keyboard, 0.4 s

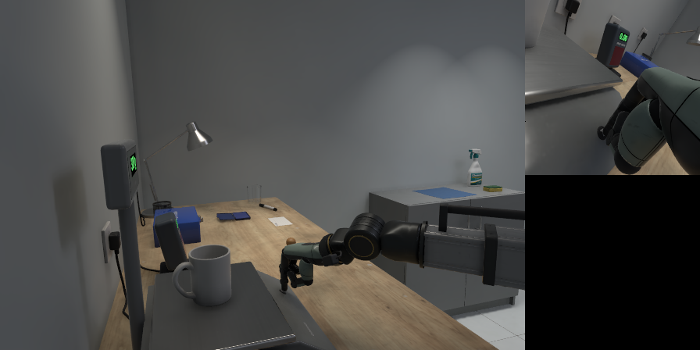R 41 374 743, -34 93 17, -64 -36 69, 0, tips 21 44 81, 17 48 124, 6 43 75, -10 40 66. Camera 449, -1 16 99, 100 3 0

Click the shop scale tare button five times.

> d7 r13 w1 index -1 3 1
